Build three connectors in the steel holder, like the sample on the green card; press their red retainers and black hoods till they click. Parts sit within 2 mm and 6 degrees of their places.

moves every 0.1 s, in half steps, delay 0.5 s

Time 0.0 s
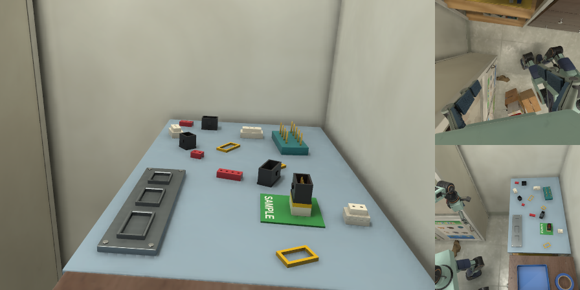C519 R385518401500600501531501405138e355419323

hold
B502502500
B507506500
B514512500
B521518500
B528523500
B533527500
B537531501
B540534501
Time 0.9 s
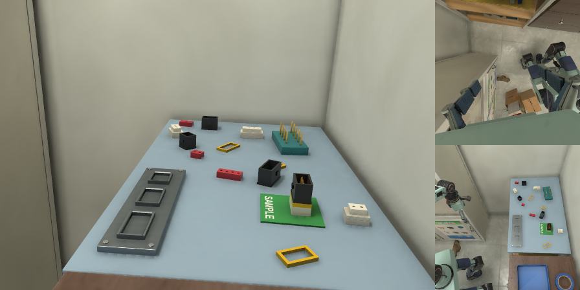C519 R386518403500600501531501405138e356419324

B542535500
B541535500
B541535500
B539533500
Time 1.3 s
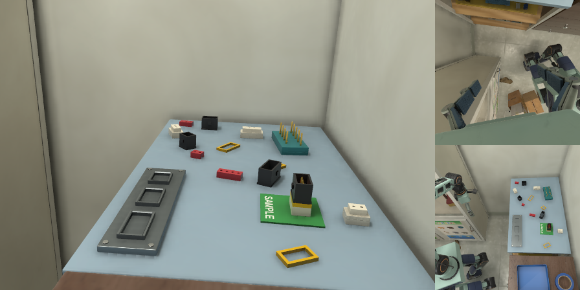C519 R395518417500600501531501405138e364419337

B538531500
B533528501
B527523501
B522518500
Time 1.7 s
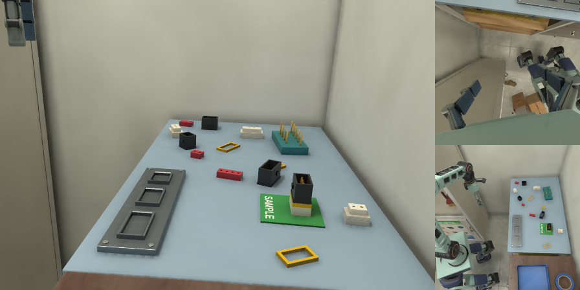C519 R408518437500600501531501405138e376419357

B515512500
B508507500
hold
hold
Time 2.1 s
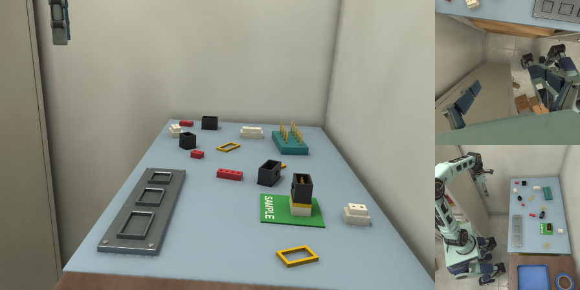C519 R418518454500600501531501405138e387419374

hold
hold
hold
R500504500
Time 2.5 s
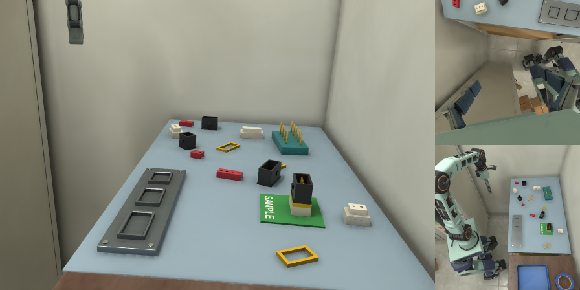C519 R422518461500600501531501405138e392419382

R500518500e500518500
R500534500e500536500
R500546500e500544500
R500548500e500542503
R500548500e500542503
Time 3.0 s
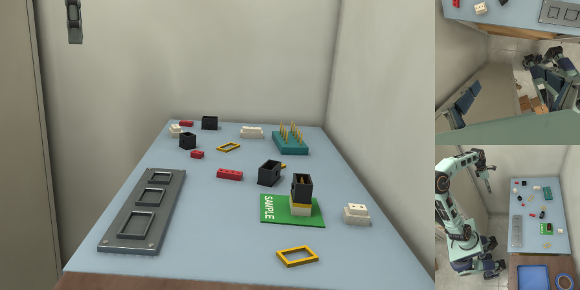C519 R422518460500600501531501405138e392419382

R500540500e500542500
R500522500e500534494
hold
hold
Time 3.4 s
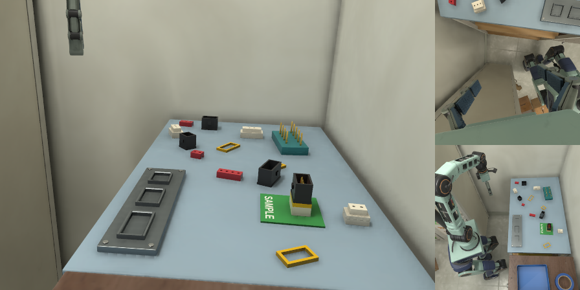C519 R422525460500600501531501405138e392425383

hold
hold
hold
R517506511500500500460
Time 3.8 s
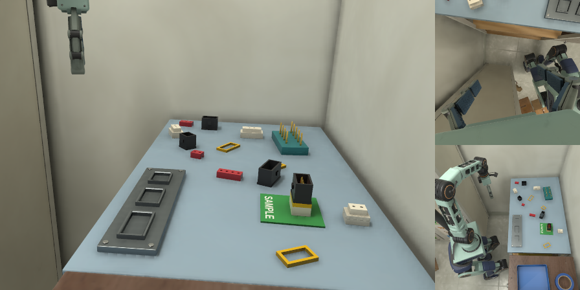C519 R422533460500600501531501405138e392434382

R537514523500500500460
R559522537500500500460
R571526545500500500460
R579528548500500500460
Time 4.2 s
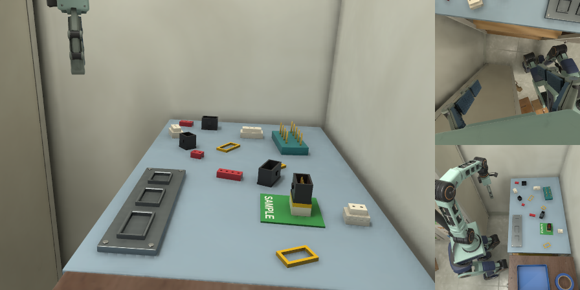C519 R422533460500600501531501405138e392434382

R581528549500498500462
R578528549
R576528548
R578532549
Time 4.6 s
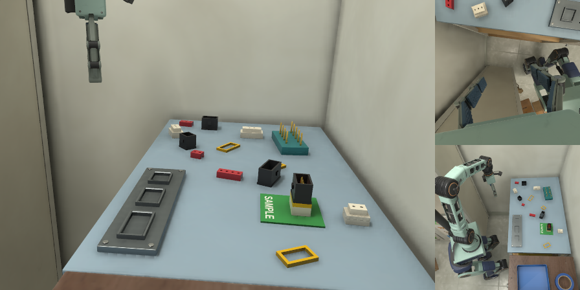C519 R431536466500600501531501405108e395436389

R578536549
R574542548
R568546542
R558554538504498499500
